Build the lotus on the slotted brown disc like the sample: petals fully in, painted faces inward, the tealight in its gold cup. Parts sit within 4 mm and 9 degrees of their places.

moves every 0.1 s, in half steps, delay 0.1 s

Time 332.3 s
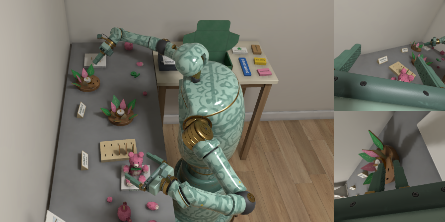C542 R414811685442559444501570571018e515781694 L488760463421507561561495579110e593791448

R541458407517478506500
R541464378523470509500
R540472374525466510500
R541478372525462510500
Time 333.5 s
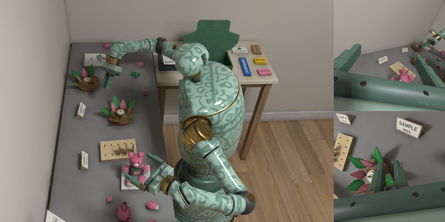C542 R440801608477577441424524561018e504779688 L488760463421507561561495579110e593791448

R543500372513446513500
R543500370512446513500
R541502370510448512500
R541504370506450511500
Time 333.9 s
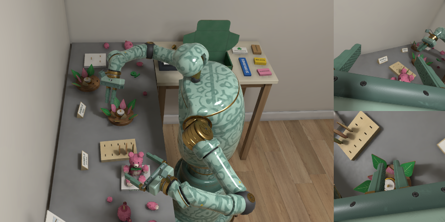C542 R449802581492582443405511528018e489779672 L488760463421507561561495579110e593791448

R543506372504452509500
R543510370504456509500
R541512372502460509500
R538514373500464508500
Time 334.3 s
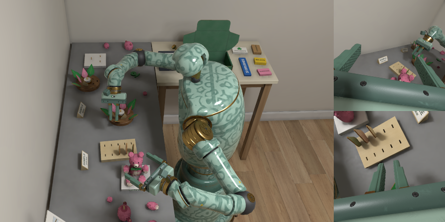C542 R458804554505584445400504496018e477777650 L488760463421507561560495579110e593791448

R535514389499472506500
R526510418497482503500
R516506446498490502500
R508504475498496502500
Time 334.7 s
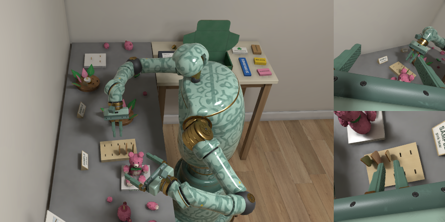C542 R464806535511584446402500480018e474777634 L488760463421507561561495579110e593791448

hold
hold
hold
hold
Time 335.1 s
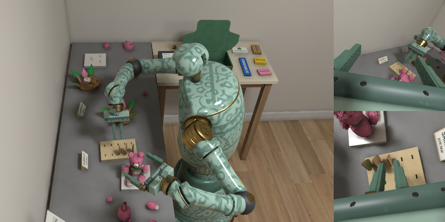C542 R464807534511583446402500480018e474777633 L488760463421507561561495579110e593791448

hold
R500498502
hold
hold
R500500500
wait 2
R502520492
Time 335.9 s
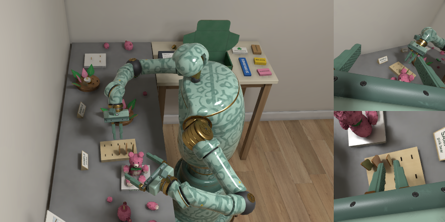C542 R464807534511583446402500480018e474777633 L488760463421507561561495579110e593791448

R503544484
R505556479
R504554480
R505542485
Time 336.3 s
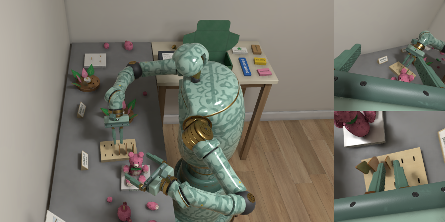C542 R464816531511583446402500480018e475783630 L488760463421507561561495579110e593791448

R502528490
R501514496
hold
hold
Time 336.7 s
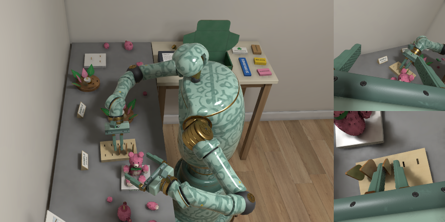C542 R465821529511583446402500480018e476785629 L488760463421507561561495579110e593791448

R500498500500500500482
hold
hold
hold
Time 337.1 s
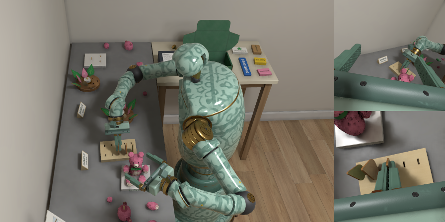C542 R465821529511583446402500480002e475785629 L488760463421507561561495579110e593791448

hold
hold
R502474500
R499446504
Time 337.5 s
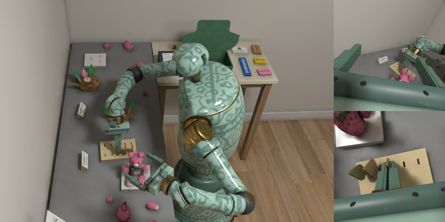C542 R465821529511583446402500480002e475784629 L488760463421507561561495579110e593791448

R495430521500506498500e493468515
R487430542503514497500
R475438576506528493500
R467450603508540490500
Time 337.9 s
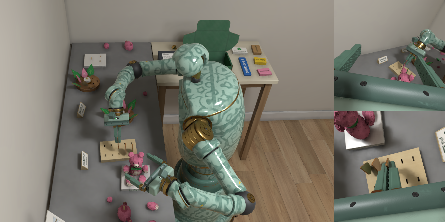C542 R463807535508584446401502487002e474777636 L488760463421507561561495579110e593791448

R461460620509554488500
R461468622507560485500
R459476622507566485500
R460486624505568487500
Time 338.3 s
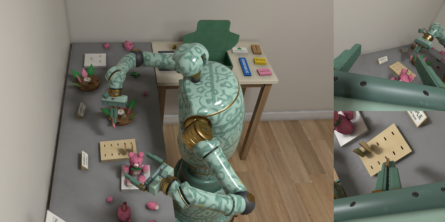C542 R455799560496586449404511526002e479772656 L488760463421507561561495579110e593791448

R461492622503568488500
R461496620500566490500e545504575
R460500616498568489500
R463502613496568491500
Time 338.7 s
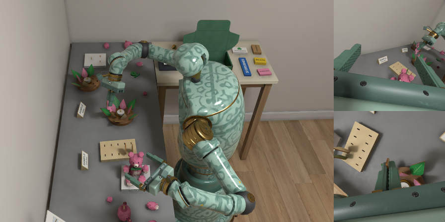C542 R446797585480588456428518568002e488773673 L488760463421507561561495579110e593791448

R464502609493568492500
R464500609491568494500
R463500611489568495500
R464498615486566497500
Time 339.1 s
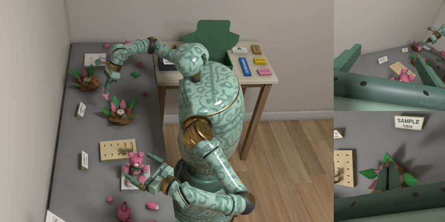C542 R439797605467587463464525590002e496773682 L488760463421507561561495579110e593791448

R464502617484564499500
R461506622482566500500
R461512622479564502500
R461518622479562504500
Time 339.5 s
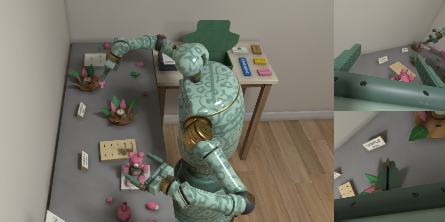C542 R430798632452583473515538591002e511776693 L488760463421507561561495579110e593791448

R460526624476560505500
R461534622478554505500
R466544607483544504500
R469550585487532505500
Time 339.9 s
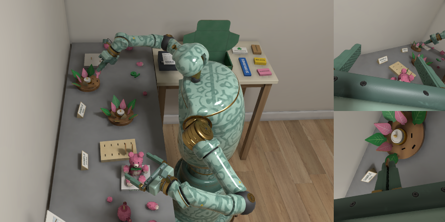C542 R421804658440578482548553570002e520779697 L488760463421507561561495579110e593791448

R478550544491516502500
R485546511498506502500
R493530496
hold
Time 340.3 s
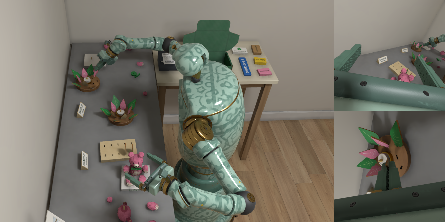C542 R417814666437576485555557561002e520782696 L488760463421507561561495579110e593791448

hold
R500498498
hold
hold
